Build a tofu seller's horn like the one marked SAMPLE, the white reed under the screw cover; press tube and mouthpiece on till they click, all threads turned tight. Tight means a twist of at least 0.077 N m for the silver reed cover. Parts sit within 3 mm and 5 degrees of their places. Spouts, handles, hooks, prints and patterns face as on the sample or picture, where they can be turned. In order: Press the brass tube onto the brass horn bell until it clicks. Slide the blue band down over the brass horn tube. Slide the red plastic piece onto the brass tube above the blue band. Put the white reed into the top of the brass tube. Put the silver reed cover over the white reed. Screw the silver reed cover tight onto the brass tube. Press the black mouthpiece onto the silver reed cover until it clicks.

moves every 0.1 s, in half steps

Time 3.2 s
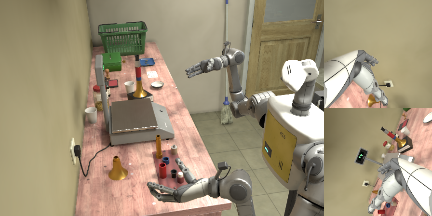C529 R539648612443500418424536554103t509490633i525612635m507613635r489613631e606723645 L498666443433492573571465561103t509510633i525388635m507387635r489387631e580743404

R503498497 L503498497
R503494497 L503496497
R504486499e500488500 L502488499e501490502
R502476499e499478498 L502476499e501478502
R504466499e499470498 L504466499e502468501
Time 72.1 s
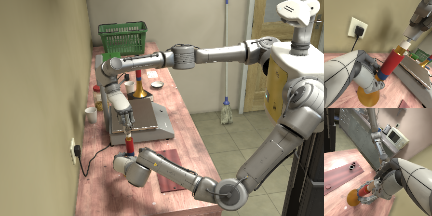C529 R457671523501600501553501415022t515530634i525568635m507568636r489546560e520618576 L457713523521546586597500476023t514475634i526436635m507434635r489436631e553688440

Rt499512497 Lt498469490
Rt499512497 Lt498469490
Rt499512497 Lt498469490
Rt499512497 Lt498469490
R508502502t499512497 Lt498469490
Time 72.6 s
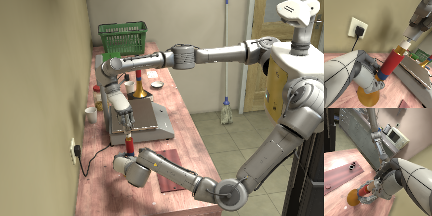C529 R457671522500600502553501415022t515530634i525568635m507568636r489546560e520618576 L457713523521546586597500476023t514475634i526436635m507434635r489436631e553688440

R510506502502500500500t499512497 Lt498469490
R510510500t498512497 Lt498469490
R510512500t498512497 Lt498469490
R508514502t498512497 Lt498469490
R508516504t498512497 Lt498469490
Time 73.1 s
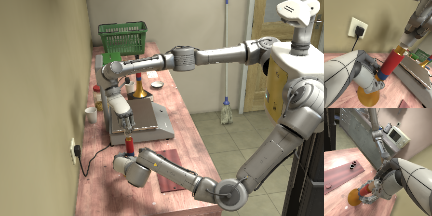C529 R458675522501600503553502415022t515530634i525568635m507568636r489546560e520619575 L457713523521546586597500476023t514475634i526436635m507434635r489436631e553688440

R508520504t498512497 Lt498469490
R508524506t498512497 Lt498469490
R508520504t498512497 Lt498469490
R508510504t498512497 Lt498469490
R508502502t498513496 Lt498469490
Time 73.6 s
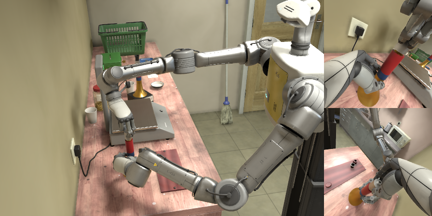C529 R458679522501600503553502415022t515530634i525568635m507568635r489546560e520622575 L457713523521546586597500476023t514475634i526436635m507434635r489436631e553688440

Rt498515496i499493498m500493497 Lt498469490
Rt498517495 Lt498469490
R506500502500510500500t498518495i499492498m500492497 Lt498469490
R506500502500528500500t498519495 Lt498469490
R506502506500548502500t498519495 Lt498469490
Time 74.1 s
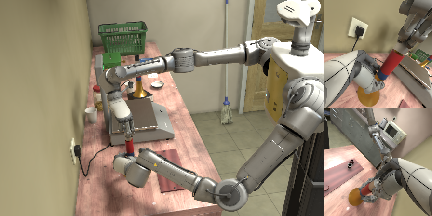C529 R458679522501600503540503408022t515530634i526568635m507568635r489546560e520624582 L457713523521546586597500476023t514475634i526436635m507434635r489436631e553688440

R506502506500568502500t498519495 Lt498469490
R506500504500582502500t498519495 Lt498469490
R506500502500594504500t498519495 Lt498469490
R506502500500600504500t498519494 Lt498469490
R508502500498596504500t498519494e514508555 Lt498469490
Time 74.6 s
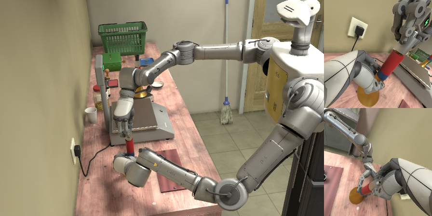C529 R458679523501600505460505409022t515530634i526568635m507568635r489546560e523624610 L457713523521546586597500476023t514475634i526436635m507434635r489436631e553688440

R506500498498594504500t498519494e511536526 Lt498469490
R504500498498598504500t498519494 Lt498469490
R504502498500600504500t498518494 Lt498469490
R506502498500602504500t498518494i499491497 Lt498469490
R504500498502604504500t498518494 Lt498469490
